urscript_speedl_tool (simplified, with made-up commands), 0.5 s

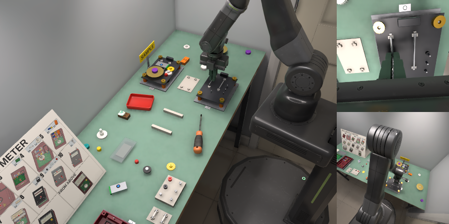R 153 882 1018, 0 100 0, 88 0 -48, 3. Base. Camera 947, -4 73 68, 100 5 0

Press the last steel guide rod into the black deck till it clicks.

speedl(in_tool([0.000, 0.000, 0.021, 0.00, 0.00, 0.00]), a=5)
rq_move(255)
set_base([0.000, 0.000, 0.000])
